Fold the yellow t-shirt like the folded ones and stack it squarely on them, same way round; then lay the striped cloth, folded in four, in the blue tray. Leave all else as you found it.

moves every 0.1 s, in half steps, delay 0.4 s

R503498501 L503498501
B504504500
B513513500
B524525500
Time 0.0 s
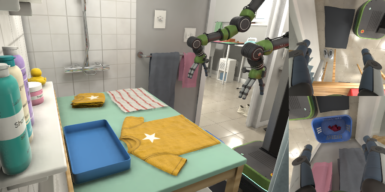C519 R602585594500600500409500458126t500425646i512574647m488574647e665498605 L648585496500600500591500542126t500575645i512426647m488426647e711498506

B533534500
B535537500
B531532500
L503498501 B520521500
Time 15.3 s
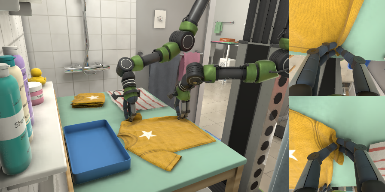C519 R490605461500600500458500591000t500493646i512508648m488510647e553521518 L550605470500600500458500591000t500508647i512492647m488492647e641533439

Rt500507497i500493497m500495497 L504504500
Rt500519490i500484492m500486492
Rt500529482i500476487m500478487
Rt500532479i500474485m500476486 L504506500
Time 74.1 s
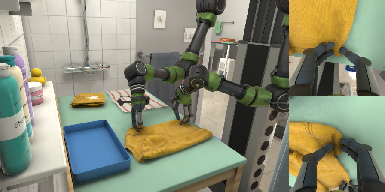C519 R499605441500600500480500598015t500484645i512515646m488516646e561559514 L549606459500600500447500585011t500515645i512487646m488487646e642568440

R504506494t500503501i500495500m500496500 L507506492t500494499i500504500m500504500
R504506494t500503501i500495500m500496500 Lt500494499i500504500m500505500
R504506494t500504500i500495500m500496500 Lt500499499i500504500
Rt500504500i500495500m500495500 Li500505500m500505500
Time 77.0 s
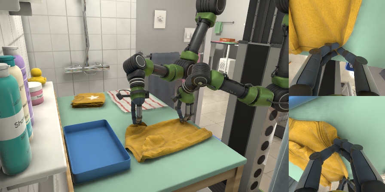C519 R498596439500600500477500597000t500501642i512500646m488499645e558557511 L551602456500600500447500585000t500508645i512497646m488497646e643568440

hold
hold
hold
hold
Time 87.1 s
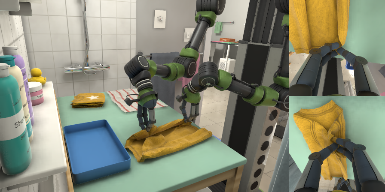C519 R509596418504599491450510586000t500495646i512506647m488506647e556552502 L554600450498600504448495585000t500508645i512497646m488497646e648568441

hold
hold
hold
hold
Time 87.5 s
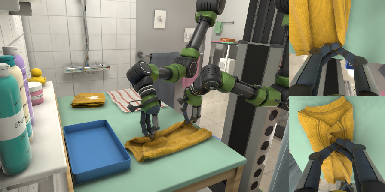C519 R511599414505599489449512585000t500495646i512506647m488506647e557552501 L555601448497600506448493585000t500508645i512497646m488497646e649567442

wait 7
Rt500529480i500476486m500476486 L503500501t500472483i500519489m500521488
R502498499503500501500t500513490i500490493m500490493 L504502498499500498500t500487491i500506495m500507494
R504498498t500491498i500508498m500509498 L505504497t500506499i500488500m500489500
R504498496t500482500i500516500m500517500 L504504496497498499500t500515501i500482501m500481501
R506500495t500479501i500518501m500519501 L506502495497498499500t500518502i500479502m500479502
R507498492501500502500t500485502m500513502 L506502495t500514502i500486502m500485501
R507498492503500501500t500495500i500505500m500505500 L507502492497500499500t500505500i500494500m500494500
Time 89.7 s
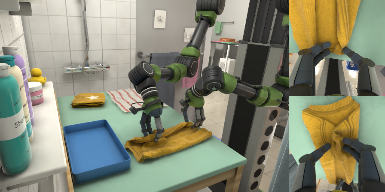C519 R513599411504600492449509585030t500476645i512523646m488523647e557550498 L557602445498600503447496585030t500524646i512477647m488477647e650567442

R518496473 L516498478497498499500
R516496474503500501500 L515498477
R517496476 L517498476497498499500
R514496479 L517498476
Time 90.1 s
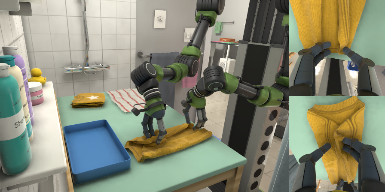C519 R515599408503600493449507586030t500476645i512523646m488522647e557549495 L559602442499600502447498585030t500524646i512477647m488477647e651567443

R514496484501502502500 L517498476497496499500
R512488489501504502500 L517492476497488499500
R510482493501506502500 L518484478497478499500
R508470498500506500500 L520474477499470498500
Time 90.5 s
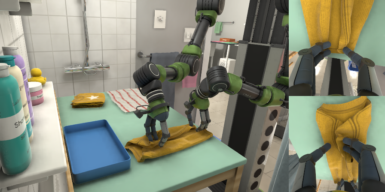C519 R517599404503600495449506586030t500476645i512523646m488522647e557547492 L561602438500600501446499584030t500524646i512477647m488477647e652567444

R506460499500508500500 L520464478500466500500
R507454501500508500500 L519460479500464500500
R508454503500508500500 L517458480498462501500
R507456505502510499500 L516462483498462501500
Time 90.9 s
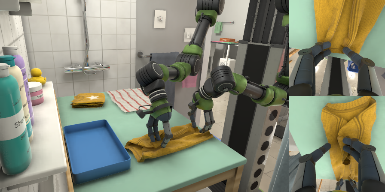C519 R519597402502600495451505587029t500476645i512523646m488522647e558547491 L564601435500600500439500579030t500524646i512477647m488477647e654566445

R505462509503514501500 L515466486499460498500
R501464515503516501500 L512470489500460500500
R500468522505516502500 L512474489500460500500
R497468529505516502500 L512476492500460500500
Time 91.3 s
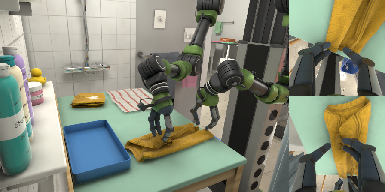C519 R520590402502600495455505589029t500476645i512523646m488522647e559547491 L566595431500600500424500565030t500524646i512477647m488477647e657566447

R493470535505516502500 L510476493500460500500
R490472539505516502500 L509478495498460501500
R490474541504516503500 L507480496498462501500
R491482531503512501500 L504486500498472501500
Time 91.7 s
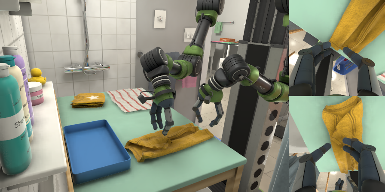C519 R520585405501600497462503593029t500476645i512523646m488522647e560548492 L568590429500600500412500548030t500524646i512477647m488477647e660565448

hold
L501496502
hold
hold
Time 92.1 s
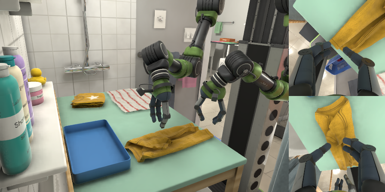C519 R518581410500600500470500595029t500476645i512523646m488522647e560550495 L569587428500600500404500529030t500524646i512477647m488477647e662565448

R526498529500504500500 L501498502500496500500
R549500556500510500500 L503500501502494499500
R568502577499516498500 L503500501502490499500
R572504585497518499500 L504500503503490501500
R571506583497518499500 L504500503503490501500
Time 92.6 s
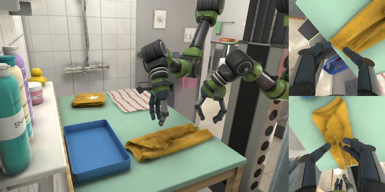C519 R518581411500600500471500596029t500476645i512523646m488522647e560551496 L569587428500600500403500526030t500524646i512477647m488477647e662564448

R569508579499518498500 L501502502501490502500
R567510574499518498500 L500504500501488502500
R565512570499518498500 L501504502501488502500
R560512566499520498500 L503504501503490501500
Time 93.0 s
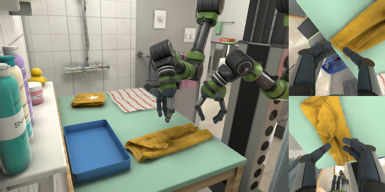C519 R527581422500600499479501598029t500476645i512523646m488522647e569559507 L570587428500600501402500522030t500524646i512477647m488477647e663564448

R558514562499520498500 L504504503503490501500
R554516558499520498500 L503506501503490501500
R551518552499518498500 L501506502500488500500
R544518547499518498500 L501508502500488500500
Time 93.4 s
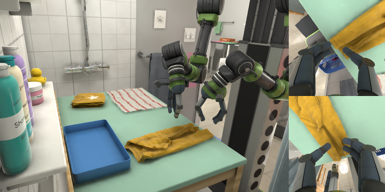C519 R537583433501600498488502599029t500476645i512523646m488522647e578565519 L570588428499600502401499516030t500524646i512477647m488477647e664564448

R541520542499518498500 L501508502501490502500
R536520536499518498500 L503508501503490501500
R534522532499518498500 L503508501503490501500
R528522524499518498500 L503508501503488501500
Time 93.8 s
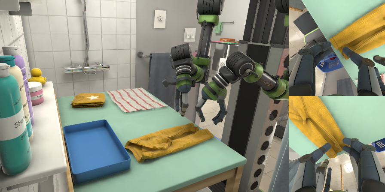C519 R546586441501600497499503600029t500476645i512523646m488522647e585567529 L570589428499600503401499510030t500524646i512477647m488477647e665564448

R523522520499518498500 L503510501501490502500
R520524512 L503514501501492502500
R517526512 L503520501
R515532508 L502526504500498500500
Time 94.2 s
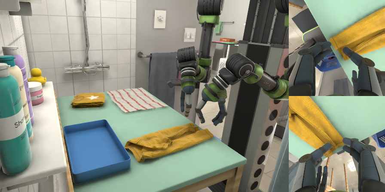C519 R551589447502600496509503600029t500476645i512523646m488522647e590568537 L570590428498600504400498504030t500524646i512477647m488477647e666563449

R513536507 L502532504
R511540504 L500540504
R509542500 L500546504
R510546497 L500548504
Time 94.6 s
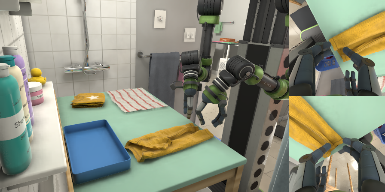C519 R554593449503600496515504599029t500476645i512523646m488522647e592568541 L570593428497600505400497500030t500524646i512477647m488477647e668563449

R509546495 L500548504
R507534496 L502536504
hold
hold
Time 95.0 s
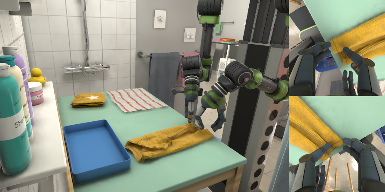C519 R556599449503600496515504599029t500476645i512523646m488522647e593568544 L570599428498600505400498500030t500524646i512477647m488477647e670562449

hold
hold
hold
R501500502 L501500502
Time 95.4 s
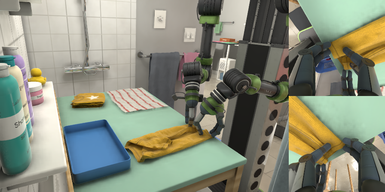C519 R557604449503600496515503599029t500476645i512523646m488522647e594568544 L570604429498600505400498500030t500524646i512477647m488477647e671561449

R501502502 L501502502
R501506502 L501504502
R502508499 L500506500
R502508499 L500506500
R502506499 L500508500
R501508502 L501508502
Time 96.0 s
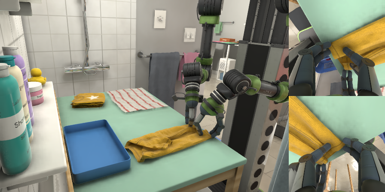C519 R557605449503600496515504599029t500476645i512523646m488522647e594568545 L570605429498600505400498500030t500524646i512477647m488477647e671561449

L501506502
R501506502
Li500501500
Rt500499501
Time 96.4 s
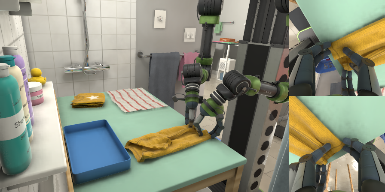C519 R557606448502600496515504599029t500477645i512523646m488522647e594568545 L570605429497600505400497500029t500523645i512477647m488477647e671561449

hold
Ri500499501
hold
Ri500499500
Rt500498501
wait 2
Rt500505500i500495500m500495500 Lt500496500i500505500m500505500
R500506500 L500504500
R499506498t500505500m500495500 L497504499t500496500m500505500
R497506499t500505500i500495500m500495500 L497504499t500496500i500505500m500505500
R497506499t500505500i500495500m500495500 L496506497t500496500i500505500m500505500
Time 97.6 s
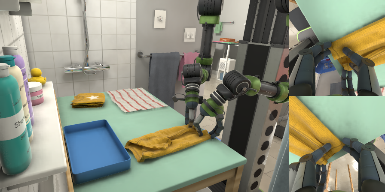C519 R557606448502600495515504599028t500477645i512522646m488522647e594568545 L570605429497600504400497500028t500523645i512478646m488477647e671561449

R497506499t500505500i500495500m500495500 L496506497t500496500m500505500
R497506499t500502500i500495500m500495500 L496506497t500496500i500505500m500505500
R496506500t500499500i500495500m500495500 L496504497t500496500i500505500m500505500
R496506500i500495500m500495500 L496506497t500496501i500505500m500505500
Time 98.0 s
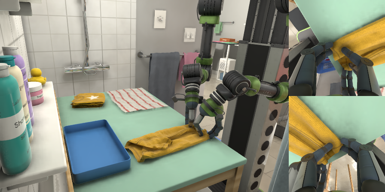C519 R557606448502600495515505599018t500482645i512516647m488517647e594568544 L569605429497600505400497500019t500519645i512483647m488483647e670562449

R495506498i500495500m500494500 L496506497i500505500m500506500
Ri500495500m500494500 L495506498t500496501i500505500m500506500
R496506496i500495500m500494500 L496506497t500495500i500506500m500506500
R496504496i500494500m500494500 L496506496t500497500i500506500m500507499
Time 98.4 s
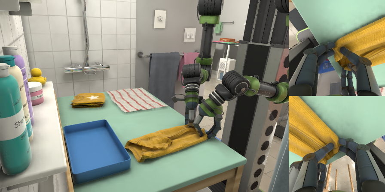C519 R556606447503600495515505599010t500484645i512511647m488511647e593568544 L568605428497600505400497500010t500515645i512488647m488488647e669562449

R494506496i500494500m500494500 L496506496t500500499i500507499m500507499
Rt500504499i500495498m500495498 Lt500498500i500503499m500504499
R497506499t500517493i500487493m500486492 Lt500486494i500511494m500512494
Rt500528485i500479487m500478486 Lt500475487i500519489m500520489
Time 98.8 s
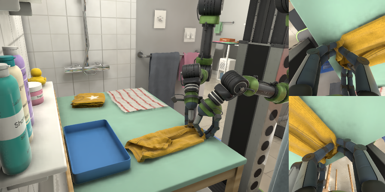C519 R556606447503600495515504599005t500484645i512506647m488505647e593568543 L567605428497600505400497500002t500512646i512492647m488492648e668562449

Rt500530483i500477486m500476485 Lt500468480i500525485m500526484
L500504500
hold
Lt500471482
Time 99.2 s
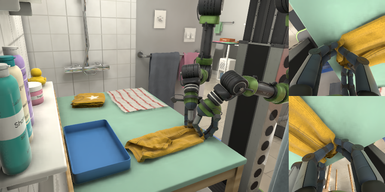C519 R555606446503600495515504599000t500485644i512502646m488502646e593568542 L567605428497600505400497500000t500511645i512496647m488495647e668563449

L503504501
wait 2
R498492501500502500500 L500492500
R496480500 L498480496
R493468499 L496468496
R490462498500502500500 L493462495
R488460495 L490460494
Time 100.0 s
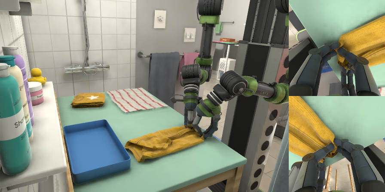C519 R555606446503600495515504599000t500486643i512501646m488502646e593568542 L566605428497600505400497500000t500509644i512497646m488496647e667563449

R487460493 L487458493
R485458492 L484458490
R481458489 L481460489
R478458488 L476460488
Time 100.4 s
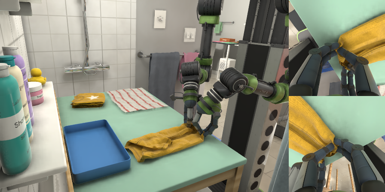C519 R554602446503600495516504599000t500486643i512501646m488502646e592568540 L566601427498600505400498500000t500509644i512497646m488496647e665564448

R476462488 L476462488
R482472491 L482472491
L491482496
L497492499
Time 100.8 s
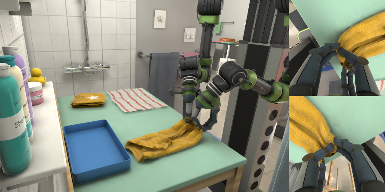C519 R551595444503600495516504599000t500486643i512501646m488502646e590568536 L563595425498600505400498500000t500509644i512497646m488496647e660565447

R500496500
hold
hold
R488488495 L492488493
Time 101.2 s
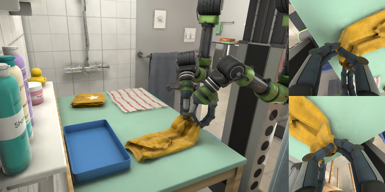C519 R548591443503600496517504599000t500486643i512501646m488502646e588568533 L560591424498600505400498500000t500509644i512497646m488496647e656566446

R478476488 L480478483
R467466483 L471468474
R461466481 L465466471
R458466479 L462468470
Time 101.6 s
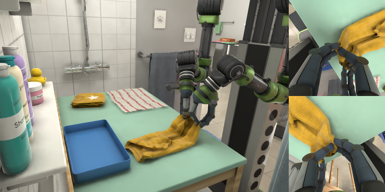C519 R548591442503600495517504599000t500486643i512501646m488502646e588568533 L560591424498600505400498500000t500509644i512497646m488496647e655566446

R458470479 L460470471
R454472476 L458474470
R452474475 L455476469
R450476472 L450478467
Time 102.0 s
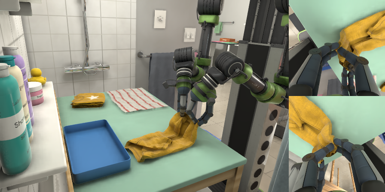C519 R543587440503600495516504599000t500486643i512501646m488502646e584567527 L555586420498600505400498500000t500509644i512497646m488496647e647568443

R447478471 L447478466
R444482470 L444482465
R444488470 L444486465
R443494468 L444492465
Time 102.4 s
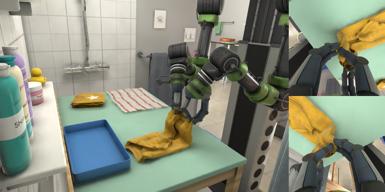C519 R536582436503600495516504599000t500486643i512501646m488502646e579565520 L549582415498600505400498500000t500509644i512497646m488496647e637568440

R443500468 L443498466
R443506466 L443506466
R441510467 L443512466
R441514467 L443516468
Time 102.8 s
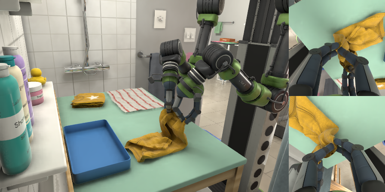C519 R527580431503600496516504599000t500486643i512501646m488502646e573562514 L540580410498600505400498500000t500509644i512497646m488496647e627567435

R443518468 L443518468
R447520471 L446520469
R451522473 L452522471
R456522475 L455522473
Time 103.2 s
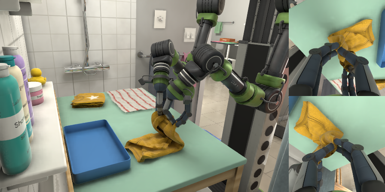C519 R518581426503600496517504599000t500486643i512501646m488502646e567559508 L531581404498600505400498500000t500509644i512497646m488496647e619566432

R461522477 L460522478
R464524478 L462524479
R465526480 L466526481
R469530482 L468530481
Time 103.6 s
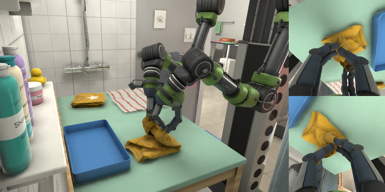C519 R510584421503600496516504599000t500486643i512501646m488502646e562556504 L522585399498600505400498500000t500509644i512497646m488496647e612564429

R469532484 L471532483
R475534486 L474532484
R478532487 L478532487
R485524492 L485524492
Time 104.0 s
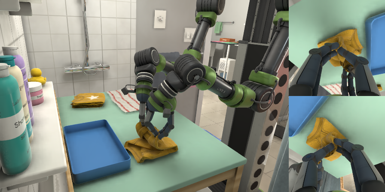C519 R504588417503600496516504599000t500486643i512501646m488502646e559553501 L516589396498600505400498500000t500509644i512497646m488496647e609563427

hold
hold
hold
hold
